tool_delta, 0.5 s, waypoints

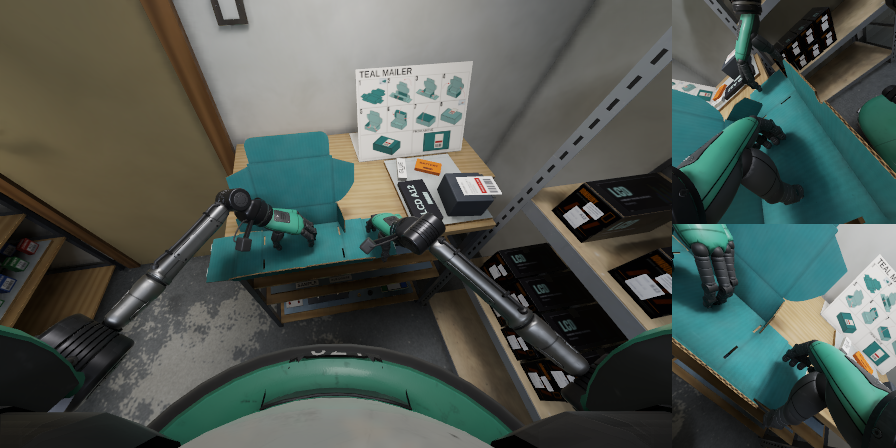R 115 556 337, -1 100 1, -29 -1 96, 83, tips 15 -2 125, 21 96 126, 4 96 125, -12 97 121, -27 94 107. L -117 572 340, 0 100 1, -98 0 -18, 73, tips 15 -3 124, 21 -91 125, 4 -90 126, -13 -91 122, -27 -93 108. Base. Head 0 53. Camera 1409, 0 81 59, 100 0 0

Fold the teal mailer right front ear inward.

R543498502501500506501t500500500i500501500m500500500r500500500l499503498 L501502510496501500503t500499500i500500500m499495502r500500500l500499500 B500500500 E501500
